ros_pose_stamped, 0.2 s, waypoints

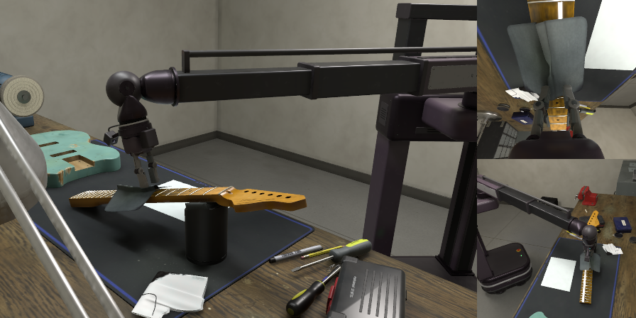R 457 -979 128, 16 23 -96, -81 58 1, 20. Camera 1304 -842 484, -94 6 -34, 5 100 3
pose: {position: {x: 0.4573, y: -0.9794, z: 0.1281}, orientation: {x: -0.453, y: 0.880, z: 0.068, w: 0.126}}
gripper: {position: 0.0196}

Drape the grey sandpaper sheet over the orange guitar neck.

pose: {position: {x: 0.4574, y: -0.9793, z: 0.1282}, orientation: {x: -0.453, y: 0.880, z: 0.068, w: 0.126}}
